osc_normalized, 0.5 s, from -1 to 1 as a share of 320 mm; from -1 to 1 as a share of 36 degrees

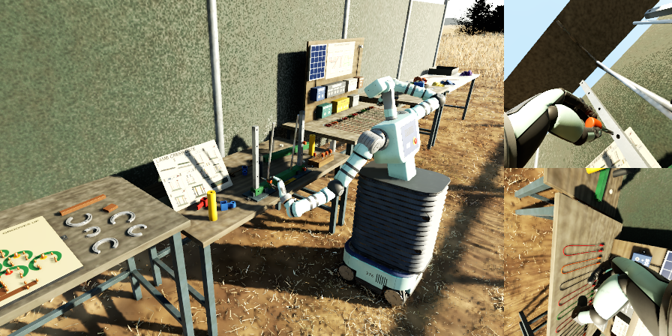R 352 -535 350, -3 -72 -69, 89 30 -35, 15, tips 14 20 90, 14 59 92, 6 36 62. L 454 641 124, 100 -2 1, 1 0 -100, 13, tips 12 -26 105, 20 -51 105, 5 -52 105. Base. Camera -520 1794 883, 63 -66 -41, -72 -69 -2

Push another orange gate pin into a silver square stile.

[0.000, 0.000, 0.000, 0.000, 0.000, 0.000, 0.64, 0.000, 0.000, 0.000, 0.000, 0.000, 0.000, 0.000, 0.000, 0.000, 0.044, 0.003, 0.000, -0.005, 0.016, 0.003, 1.00, 0.000, 0.000, 0.000, 0.000, 0.000, 0.000, 0.000, 0.000, 0.000, 0.000, 0.000, 0.000]
